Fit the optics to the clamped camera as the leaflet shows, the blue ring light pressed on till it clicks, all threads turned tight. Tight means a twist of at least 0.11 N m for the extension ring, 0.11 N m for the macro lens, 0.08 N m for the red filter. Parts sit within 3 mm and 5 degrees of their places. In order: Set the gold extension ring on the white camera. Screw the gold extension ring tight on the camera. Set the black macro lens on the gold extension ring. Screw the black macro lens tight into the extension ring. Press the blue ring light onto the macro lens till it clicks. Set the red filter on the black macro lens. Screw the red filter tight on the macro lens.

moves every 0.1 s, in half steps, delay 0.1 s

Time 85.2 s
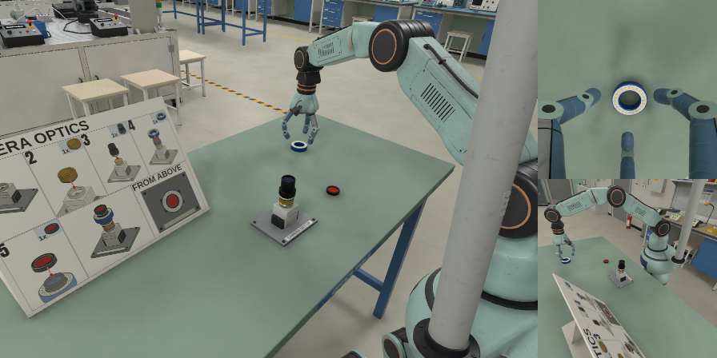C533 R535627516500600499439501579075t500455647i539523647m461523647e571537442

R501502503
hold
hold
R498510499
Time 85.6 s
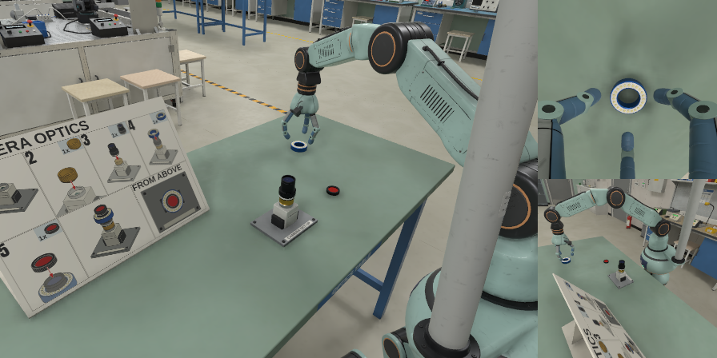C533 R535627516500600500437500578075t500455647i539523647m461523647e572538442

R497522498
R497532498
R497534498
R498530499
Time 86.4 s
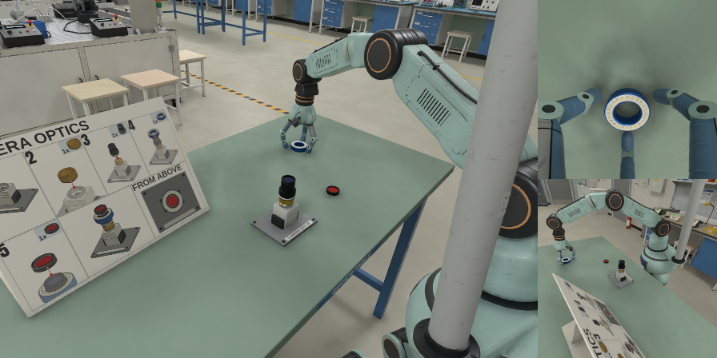C533 R534635516500600500437500578075t500455647i539523647m461523647e571541443

hold
Rt500505500i496497500m504497500
hold
Rt500505500i496497500m504497500
Rt500505500i496498500m504497500
Rt500505500i496498500m505498500
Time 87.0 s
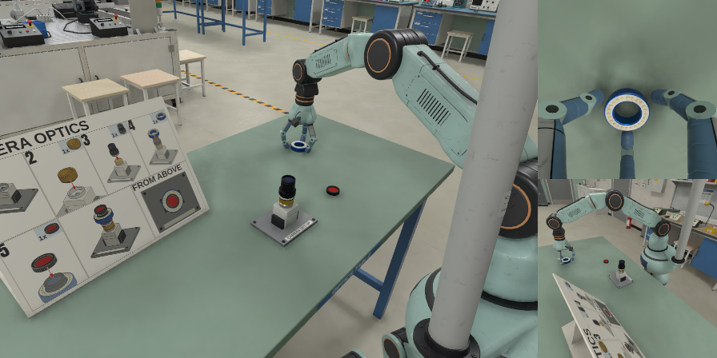C533 R534635516500600500437500578066t500460647i535520647m464520647e570541443

Rt500506500i496498500m505498500
Rt500506500i496498500m505498500
Rt500506500i496498500m505497500
Rt500500499i496497500m500499500
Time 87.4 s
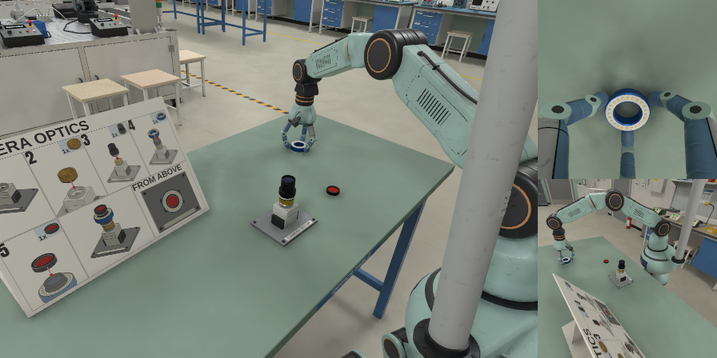C533 R534635516500600500437500578055t500466647i531518647m469519647e570541443

Rt500506498i494496498m506495498
Rt500514495i484490494m517489493
Rt500523492i475486489m527484488
R500498500t500524491i474485488m528484487
R500484500500490500500i474485488
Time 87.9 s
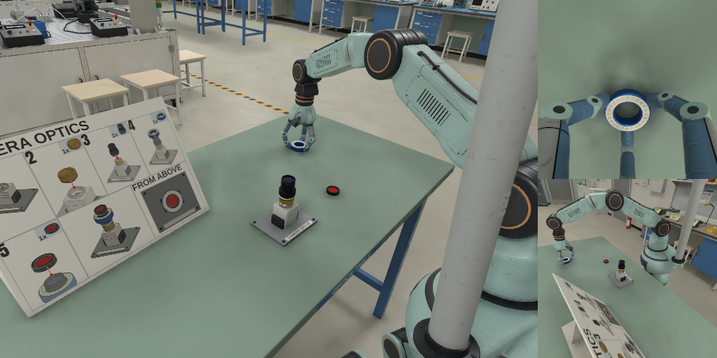C533 R534635516500600500437500578051t500467646i529517646m471518646e570541443

R501470496500480500500m527483487
R498456479500470500500
R492450458500464500500
R488452433501462498500
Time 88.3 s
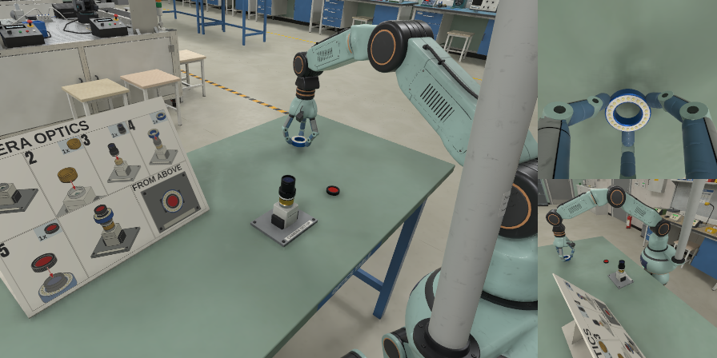C533 R533627512499600500423500563051t500468646i529517646m471518646e571533439

R486456412500462500500
R484458401500462500500
R485460399498462499500
R484462401498462499500
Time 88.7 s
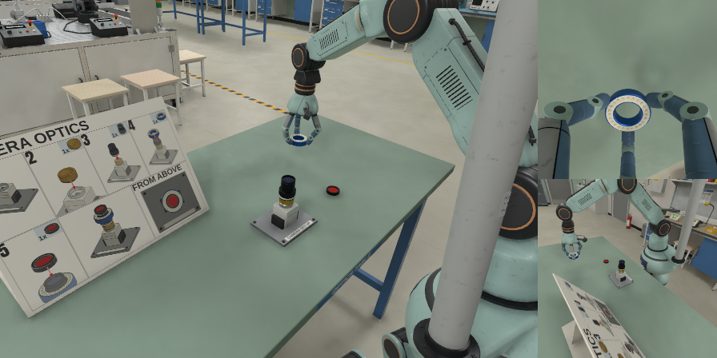C533 R530618491500600501408499538051t500468646i529517646m471518646e573515425

R484460401498462499500
R483458398498462499500
R485460399498462499500
R484462401498462499500
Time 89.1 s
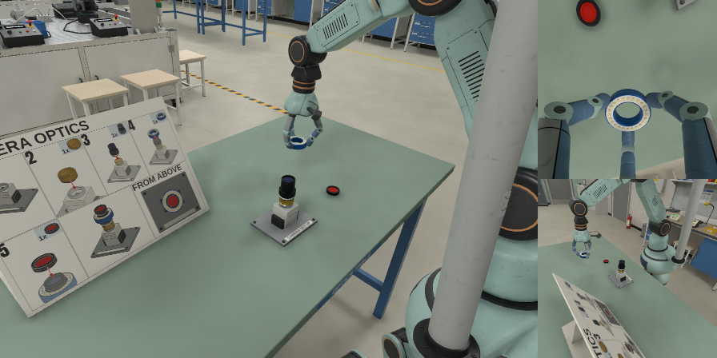C533 R526609469500600501401500510051t500468646i529517646m471518646e576503411

R483460398498462499500
R484460401497462501500
R485460399497462501500
R483462398498462499500
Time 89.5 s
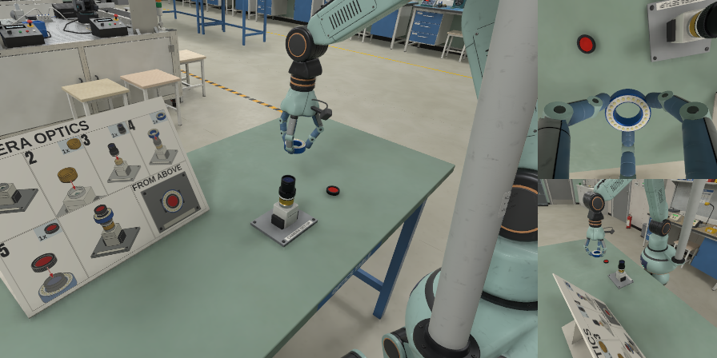C533 R522601448500600501402500481051t500468646i529517646m471518646e581495399

R481468397498462499500
R482476400497462501500i473486487m526482487
R483482405497462501500
R486488422498462499500
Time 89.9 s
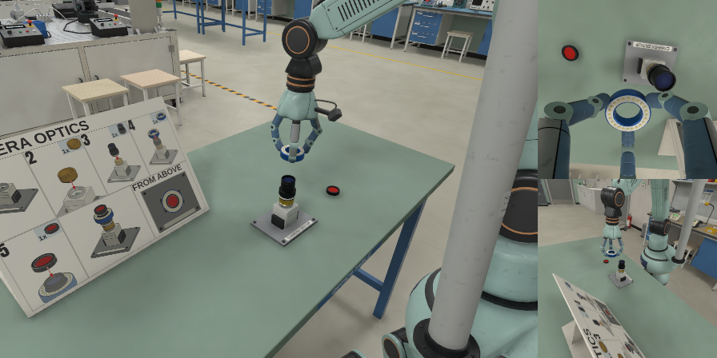C533 R519595426500600500411500454051t500468646i528517646m470518646e586490390

R488492436498462499500
R492494455497470501500i475485488
R495496472499482502500
R498498489500492500500
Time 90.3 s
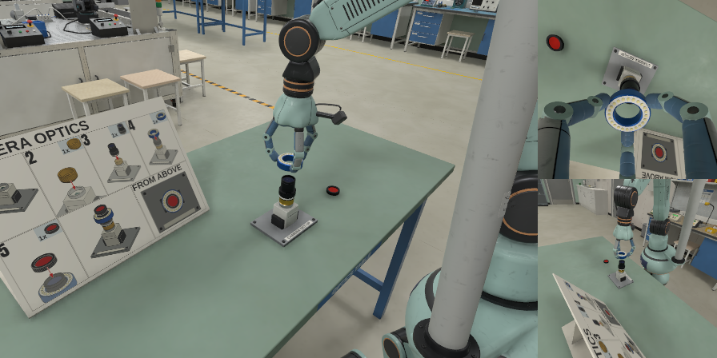C533 R517594415500600500423500436051t500468646i528517646m470517646e588489387

hold
hold
R500512500t500526489i471482484m531480483
R502524501t500531486i465479479m537477478
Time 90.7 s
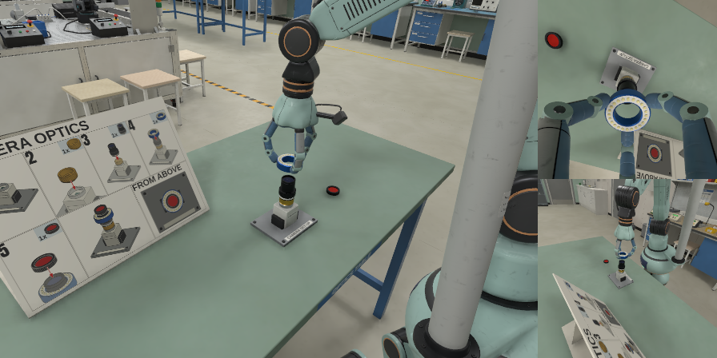C533 R517595415500600500424500435051t500468646i528517646m470517646e588489387

R502528501t500532485i464479478m538477476
R502528501
R500522500i464479478
R500514500
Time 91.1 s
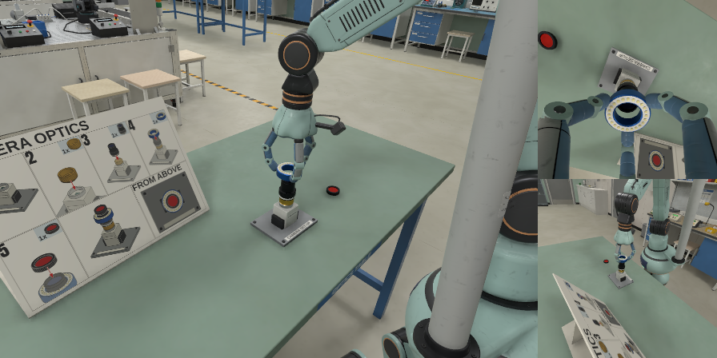C533 R517600415500600500424500435050t500468646i528517646m470518646e585490388

R500514500
R500518500
R500522500
R500520500
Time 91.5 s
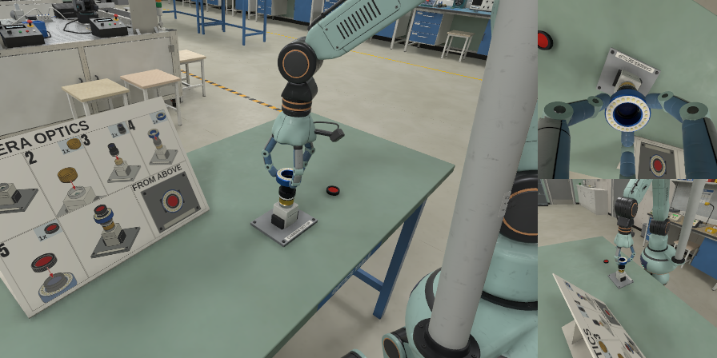C533 R517604415500600500424500435050t500468646i528517646m470518646e583491389

R500518500
R500520500
R500518500
R500514500
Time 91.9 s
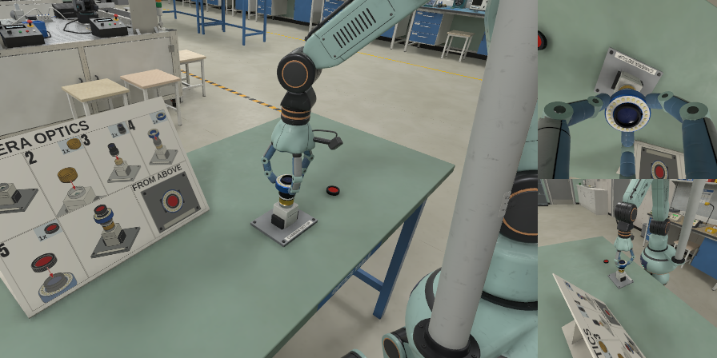C533 R517608415500600500424500435050t500468646i528517646m470518646e581492390

R500512500
R500514500
R500518500
R500522500
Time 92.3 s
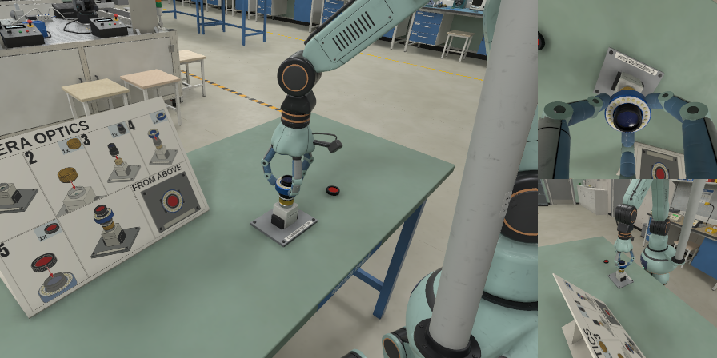C533 R517609415500600500424500435050t500468646i528517645m471518646e580492390

hold
hold
R500510500
R500502500
R500498500
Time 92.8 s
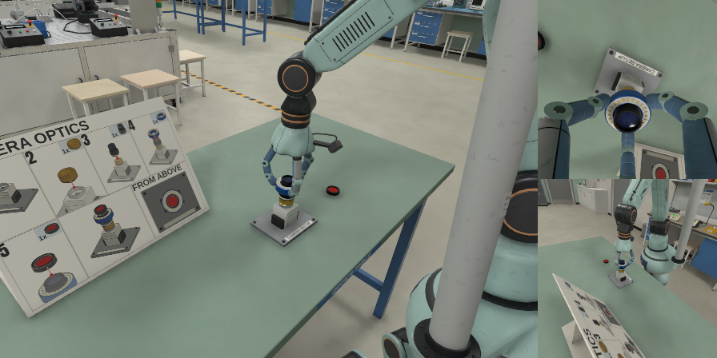C533 R517609415500600500424500435050t500468646i528517645m471518646e581492390

R500494500
R500494500
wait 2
R500496500t500517494i480488492m521487492
R500498500t500500499i499500500m501500500
R500500500t500498500i502501500m498501500
R500498500500498500500t500496500i503502500m497502500
R500482500500490500500t500490500i508504500m492504500
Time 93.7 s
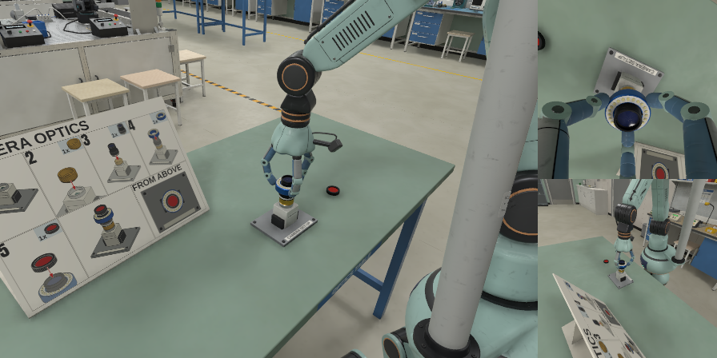C533 R517609415500600500424500435055t500466646i530518646m468519646e581492390

R500466500500480500500t500489500i509505500m492504500
R507454505500470500500t500493500i506503500m495502500
R514450512500464500500
R532464532500462500500
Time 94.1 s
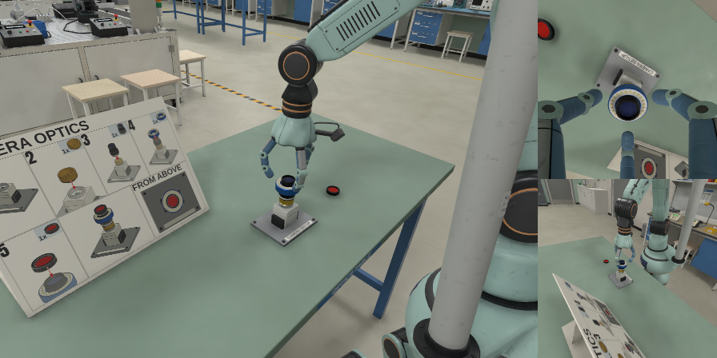C533 R518601416500600500437500422073t500456646i538522646m462522646e586490388

R549482549500462500500
R565496565500462500500
R572502572501462498500
R568520567501462498500
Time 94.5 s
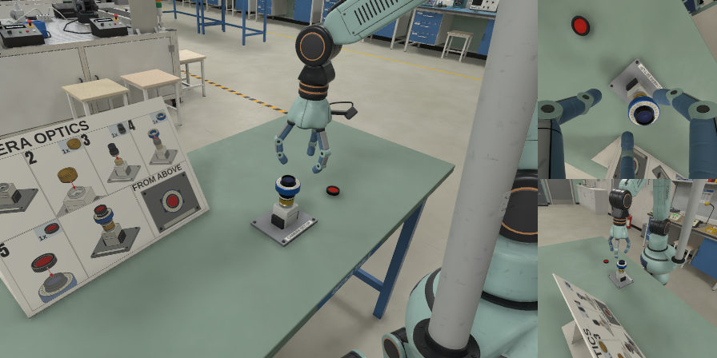C533 R529597427499600499462499408073t500456646i538522646m461522646e593488388

R559542558501462498500
R553564554503462499500
R549578551503462499500
R547584548503460499500
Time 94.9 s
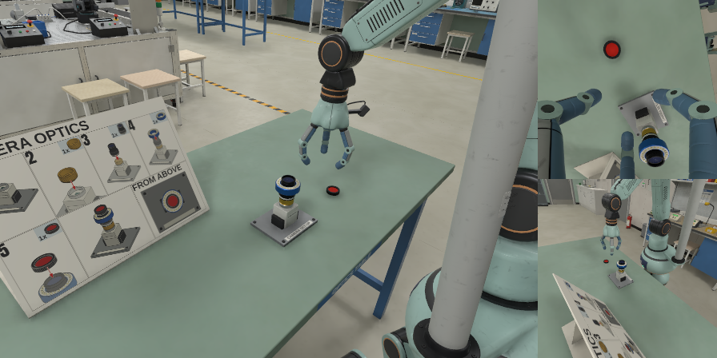C533 R542607440499600499489499401073t500456646i538522646m461522646e590491394

R544580545501460498500
R535566537501462498500
R531554529503464499500
R521536519503472499500
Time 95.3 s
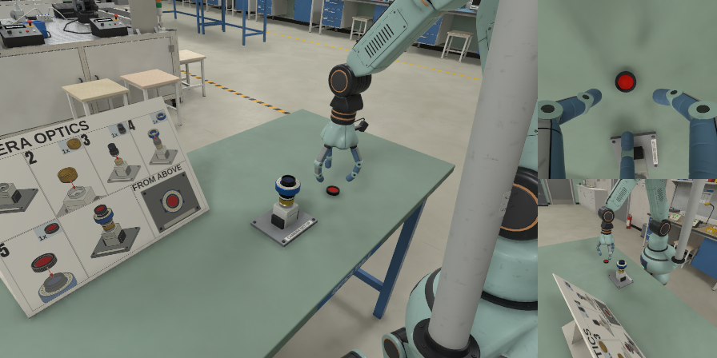C533 R551623448500600499519499402073t500456646i538522646m461522646e586495404

R512522511503480499500
R505510506
R502504501
R500500500500500500500
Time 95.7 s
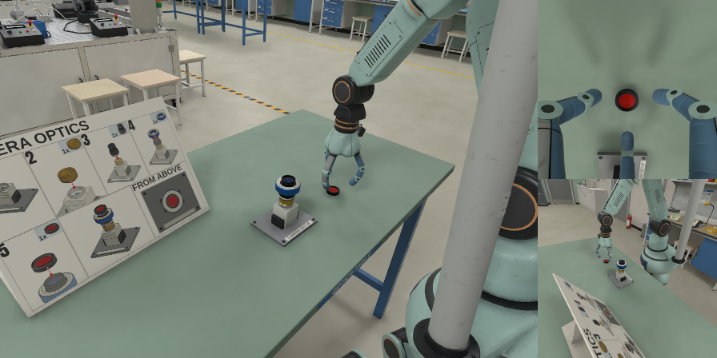C533 R554627451500600500531500405073t500456646i538522646m461522646e585497406

hold
hold
R497510498t500504500i496497500m504497500
R495520497
R497528498t500504500m504498500
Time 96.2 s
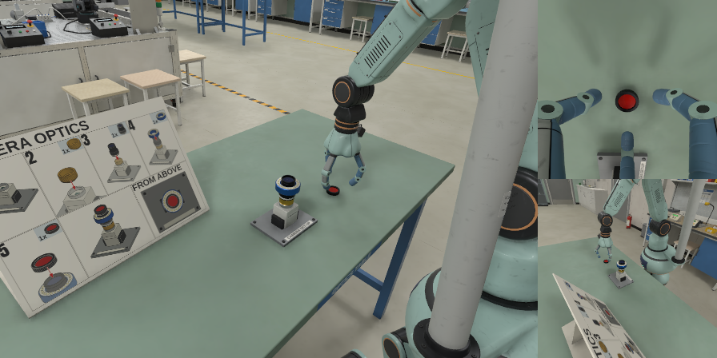C533 R553629450500600500531500405069t500457646i537521646m463521647e584498407

R497532498t500504500i497498500m504498500
R498526499t500508499i490495498m510494498
R500516500t500502500i498499500m502499500
R500508500t500511498i486492497m514492496
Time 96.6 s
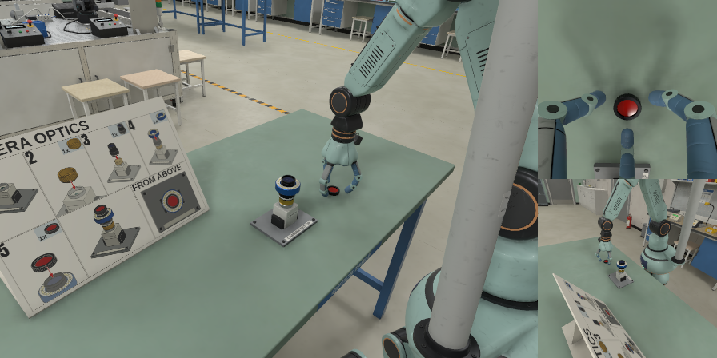C533 R553635450500600500531500405054t500464646i530517645m470517646e582500410

Rt500498501i503502501m497502501
hold
hold
Rt500504501i497498501m503498501
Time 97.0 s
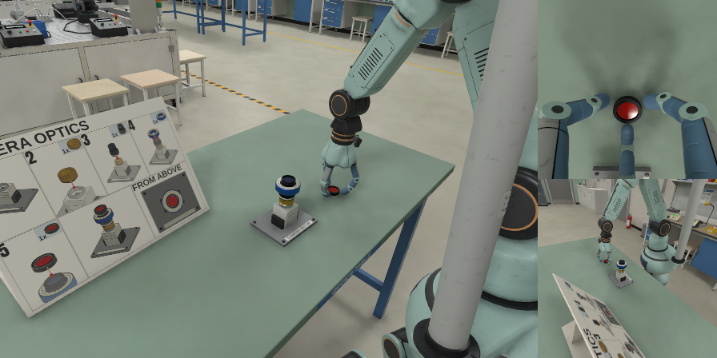C533 R553635450500600500531500405054t500464646i530517646m470517646e581500410

Rt500505500i497498500m504498500
Rt500505500i496498500
Rt500506500i496498500m505497500
Ri496498500
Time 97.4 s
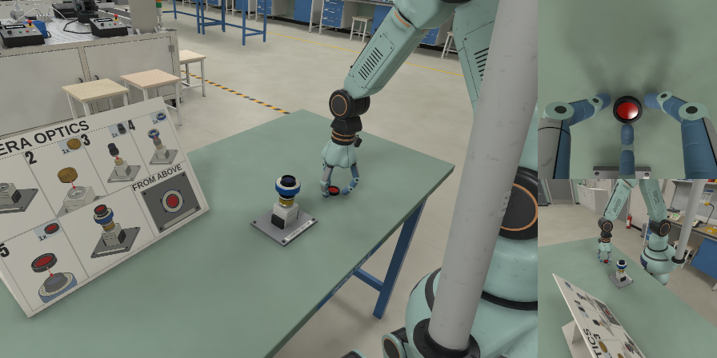C533 R553635450500600500531500405047t500468647i528516646m473516647e581500410

Rt500505500i496498500m504497500
Rt500506500i496498500m505497500
Rt500505500i496498500m505497500
Rt500505500i496498500m505498500
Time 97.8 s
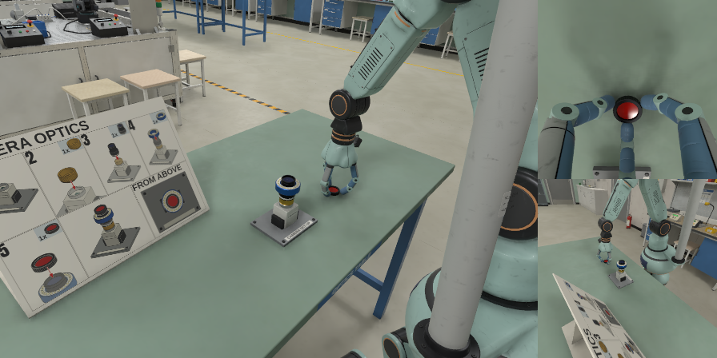C533 R553635450500600500531500405036t500475647i523514646m478513647e582500410

Rt500503499i497498499m504498498
Rt500507497i492495497m509495496
Rt500511495i487492494m514492493
R500498500500498500500t500511495i486492493m514492493
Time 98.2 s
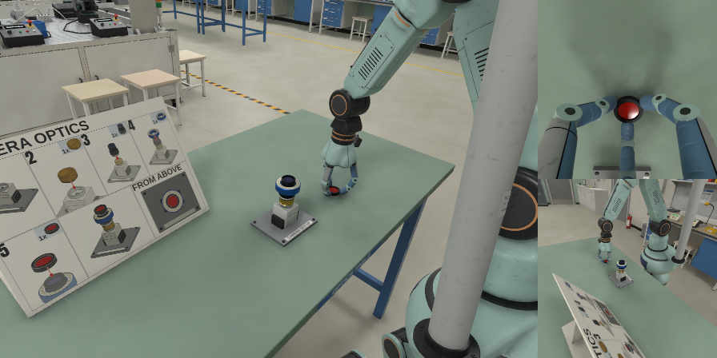C533 R553635450500600500531500405033t500477647i523513647m479512647e582500410

R500486500500492500500
R498468496500486500500
R488446486500482500500
R474430475500476500500
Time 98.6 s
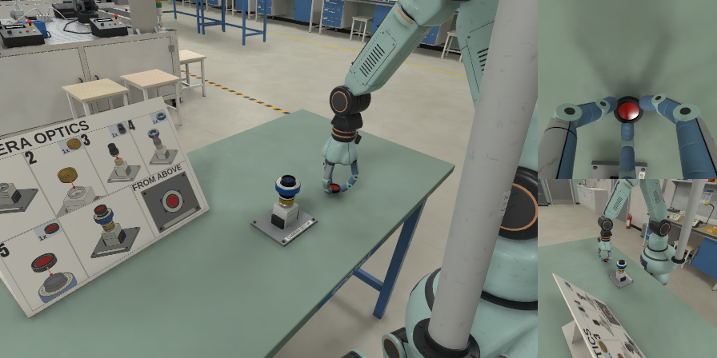C533 R552630449500600500537500407032t500477646i522513646m479512646e584497406

R460422460500474500500
R452422450500474500500
R446420445500474500500
R446422445498476499500
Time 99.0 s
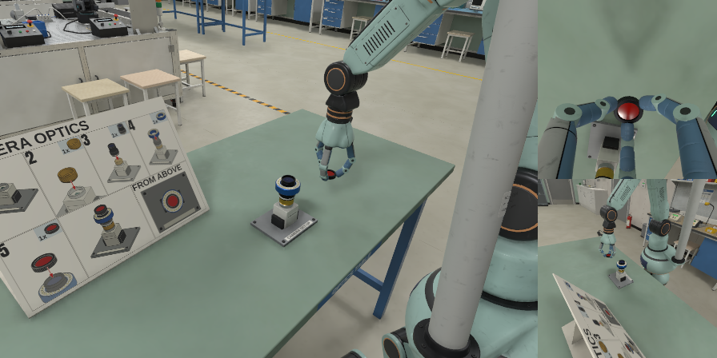C533 R543613441500600501555501416032t500477646i522513646m479512646e589491393

R444424444497476501500
R441430442497474501500
R436452438497474501500
R434472434497474501500
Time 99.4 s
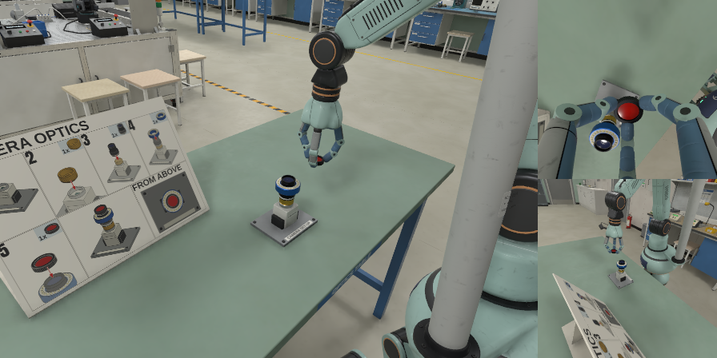C533 R530598428500600501569500428032t500477646i522513646m479512646e592488387

R439484441498474499500
R451490451497476501500
R467494467499482502500
R481496482499488502500
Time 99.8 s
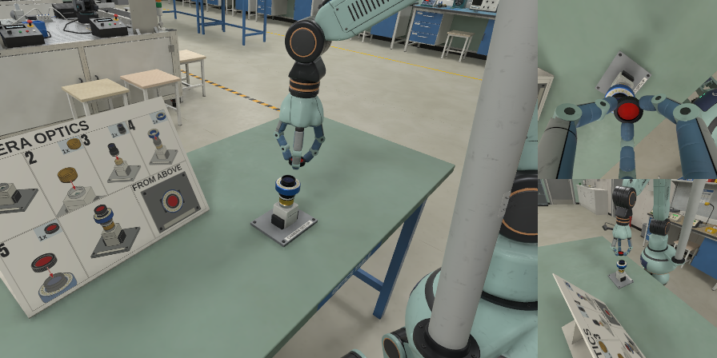C533 R518594417501600500581500442032t500477646i522513646m479512646e588489387

R491498492
R497500498
hold
hold
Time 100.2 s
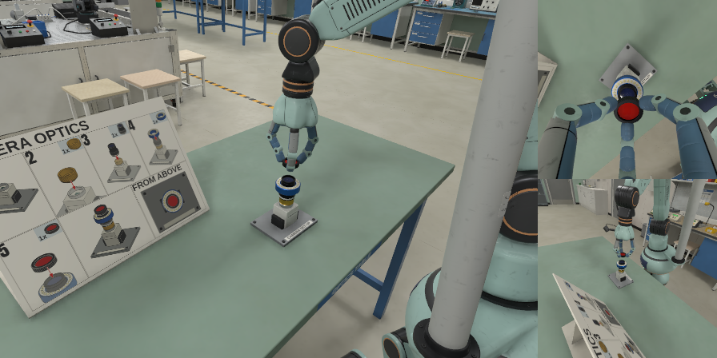C533 R517594415500600500584500445032t500477646i522513646m479512646e588489387

R500512500500498500500i486494494m513492494
R497524501
R497530501500500500500
R500528500
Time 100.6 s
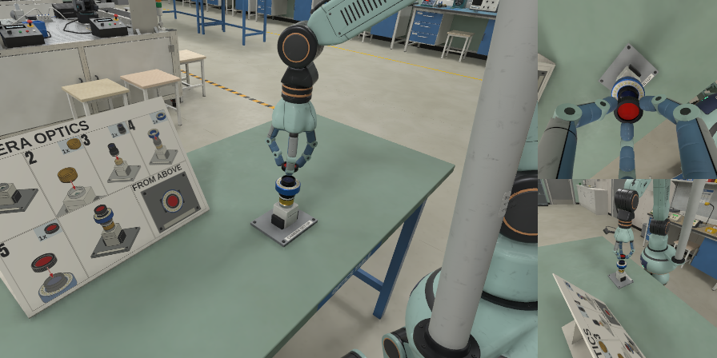C533 R516598415500600500584500446032t500477646i522513646m479512646e586490388

R500520500
R500514500
R500512500
R500510500500502500500
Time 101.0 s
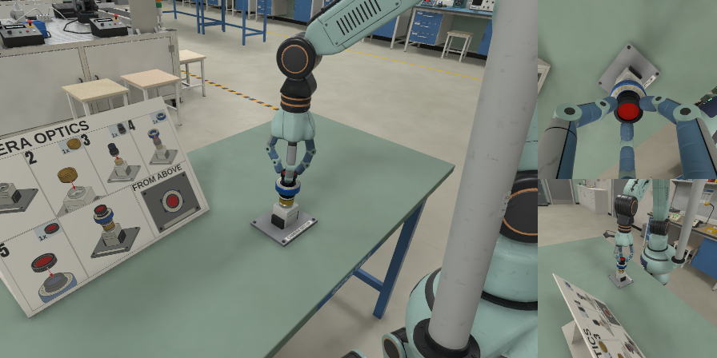C533 R516602415500600500584500446032t500477646i521514646m479512646e584491389

R500506500500516500500
R500502500500534500500
R500502500500566500500
R500502500500594500500
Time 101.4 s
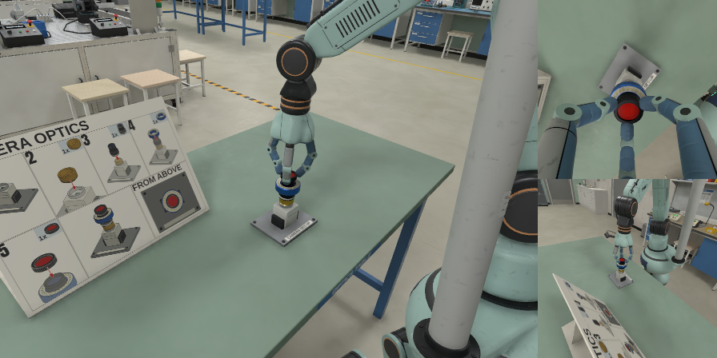C533 R516602415500600500566500425032t500477646i522513646m479512646e584491389

R501502498500606500500
R501502498498610499500
R501502498498610499500
R501502498500610500500
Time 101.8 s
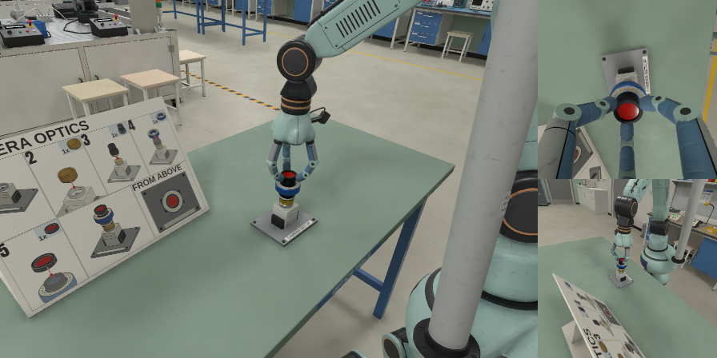C533 R516602415500600500492500400032t500477646i522513646m479511646e584491389

R499502497500610500500
R499502497497610501500
R498502499497608501500i487493495m514494494
R498500499498612499500
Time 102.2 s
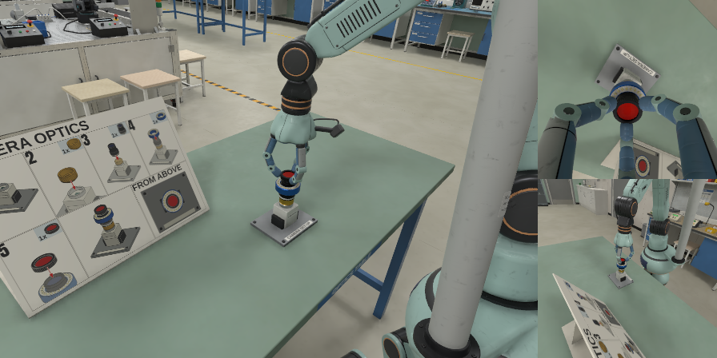C533 R516602415500600500422500438032t500476646i521513646m479511646e584491389

R499500497500608500500
R499500497500610500500
R498500499499610502500
R498500499497610501500
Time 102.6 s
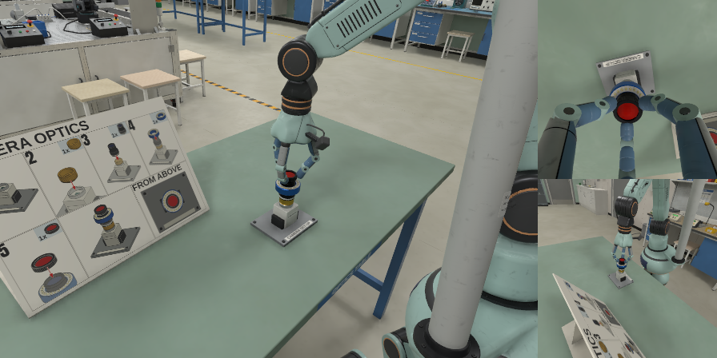C533 R517602415500600500401500514032t500476646i522512646m479511646e584491389

R498500499497610501500
R498500499500610500500
R498500499500610500500
R498500499500608500500
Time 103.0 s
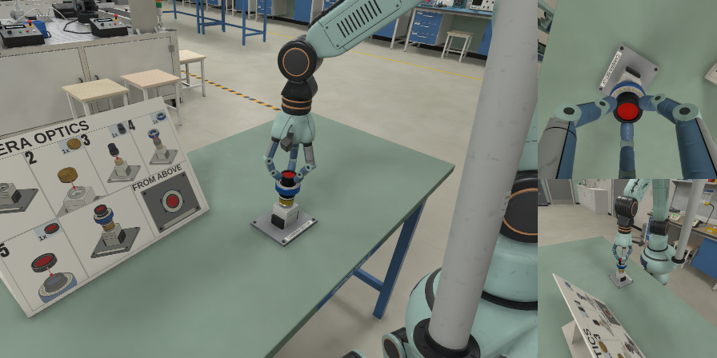C533 R517602415500600500443500582032t500477646i522512646m479512646e584491389

R500498500499608502500
R500498500499608502500
R500498500500610500500
R497498501498608499500
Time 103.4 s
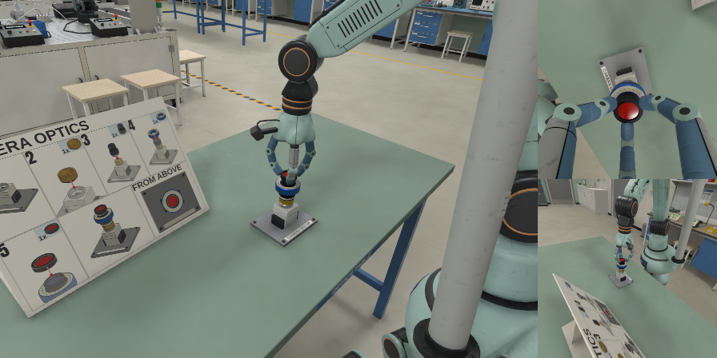C533 R517602415500600500520500598032t500477646i522512646m479512646e584491388

R499498502500610500500
R500498500500610500500
R500498500500610500500
R500498500500608500500
